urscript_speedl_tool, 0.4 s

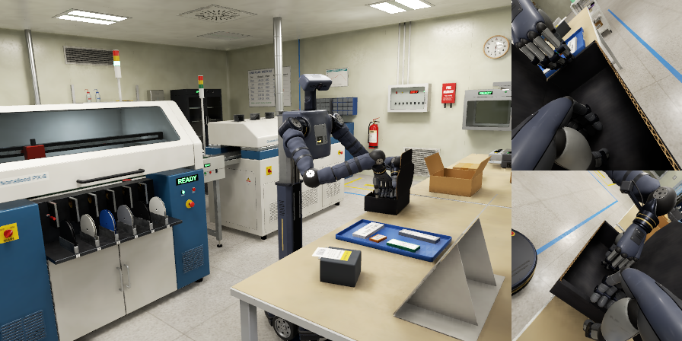R 587 486 1779, -5 100 -8, 56 10 82, 27, tips 15 24 124, 21 65 124, 5 66 124, -12 69 121, -28 72 109. L 703 561 1929, 0 100 -1, 49 1 87, 28, tips 14 -26 124, 21 -69 125, 4 -69 125, -12 -69 122, -28 -72 109. Base. Camera 1428, -1 19 98, 100 3 0

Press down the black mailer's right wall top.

speedl(in_tool([0.000, 0.011, 0.003, 0.00, 0.00, 0.00]), a=5) # right
rq_move(163) # right
set_thumb([0.000, 0.000, 0.000]) # right
set_index([0.000, 0.011, 0.004]) # right
set_middle([-0.002, 0.003, 0.001]) # right
set_ring([0.000, 0.000, 0.000]) # right
set_little([0.000, 0.000, 0.000]) # right
speedl(in_tool([0.000, 0.000, 0.000, 0.00, 0.00, 0.00]), a=5) # left
rq_move(219) # left
set_thumb([0.003, 0.003, -0.001]) # left
set_index([0.000, 0.000, 0.000]) # left
set_middle([0.000, 0.000, 0.000]) # left
set_ring([0.000, 0.000, 0.000]) # left
set_little([0.000, 0.000, 0.000]) # left
set_base([0.000, 0.000, 0.000])
